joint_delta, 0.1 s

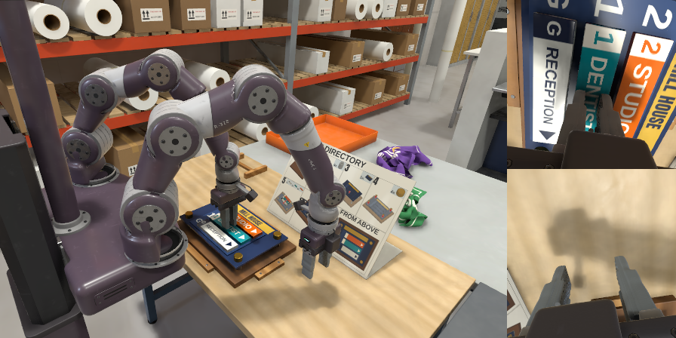R joints 28 22 34 96 0 29 62, 388 -366 102, 0 0 -100, -100 0 0, 52. L joints -41 26 33 94 0 26 131, 345 -62 80, 0 0 -100, 100 0 0, 16. Torso joints 732. Base. Camera -157 -745 714, 58 67 -47, 76 -65 2

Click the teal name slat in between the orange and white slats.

R500501500499500500500500 L500514505493500489500500 B500500500
